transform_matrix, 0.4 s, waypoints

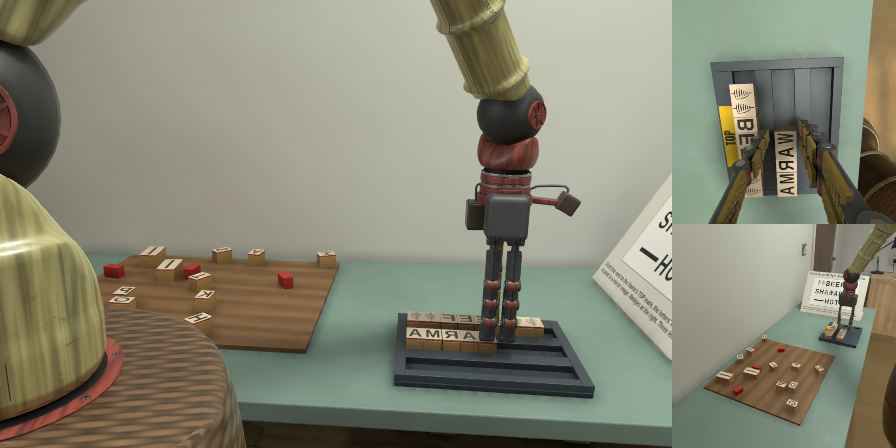R 329 -520 61, 0 1 -100, -97 26 0, 44. Base. Camera -392 -195 386, 96 -14 -25, -14 -99 0
matrix: -0.262 -0.965 -0.003 0.329 -0.965 0.262 0.007 -0.520 -0.006 0.005 -1.000 0.061; gripper: 0.044
base: 0.000 0.000 0.000

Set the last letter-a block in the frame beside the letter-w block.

matrix: -0.278 -0.961 -0.003 0.393 -0.961 0.278 0.005 -0.473 -0.004 0.005 -1.000 0.089
